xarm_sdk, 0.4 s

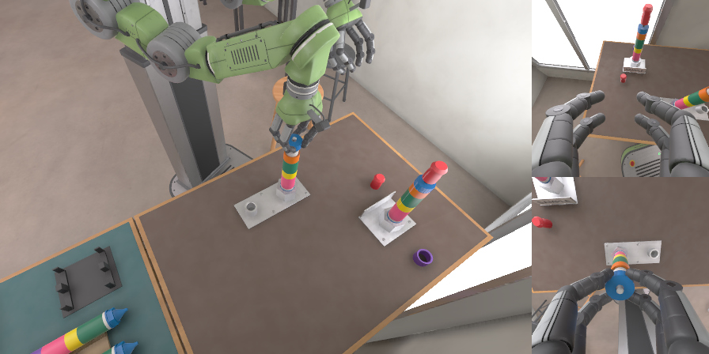R 464 -116 247, 0 0 -100, -38 -92 0, 15, tips 19 -16 146, 18 15 145, -18 17 145, -18 -18 146. L 468 155 309, 64 -18 -74, -28 -96 0, 44, tips 18 30 147, 18 -30 146, -18 -30 146, -18 30 147. Camera 670 -509 747, -33 45 -83, 80 60 1
right.set_servo_cartesian([464.3, -116.0, 246.9, -180.0, 0.3, -22.5])
right.set_gripper_position(102)
right.move_thumb(18.8, -16.0, 145.9)
right.move_index(18.4, 15.2, 145.3)
right.move_middle(-18.4, 16.6, 145.5)
right.move_ring(-18.4, -17.5, 145.9)
left.set_servo_cartesian([467.5, 155.5, 309.2, -179.7, -41.9, -16.4])
left.set_gripper_position(297)
left.move_thumb(18.2, 30.0, 146.6)
left.move_index(18.4, -30.1, 146.5)
left.move_middle(-18.4, -30.3, 146.2)
left.move_ring(-18.4, 29.9, 146.5)

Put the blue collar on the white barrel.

right.set_servo_cartesian([464.5, -116.5, 229.8, -180.0, 0.2, -22.6])
right.set_gripper_position(0)
right.move_thumb(17.8, -3.0, 140.8)
right.move_index(20.4, -3.8, 137.3)
right.move_middle(-16.4, -0.4, 138.5)
right.move_ring(-16.4, 1.5, 137.9)
left.set_servo_cartesian([467.4, 155.4, 309.2, -179.7, -41.9, -16.4])
left.set_gripper_position(301)
left.move_thumb(18.2, 30.2, 146.7)
left.move_index(18.4, -30.4, 146.5)
left.move_middle(-18.4, -30.6, 146.2)
left.move_ring(-18.4, 30.3, 146.6)
